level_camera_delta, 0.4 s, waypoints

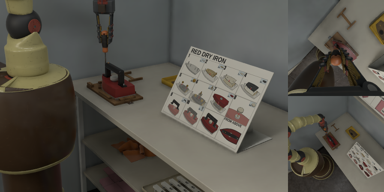R -176 457 1869, 0 100 0, 99 0 -15, 31. Base. Camera 701, 0 37 93, 100 -1 0

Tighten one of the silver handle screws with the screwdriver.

R499500502500391500491 B500500500
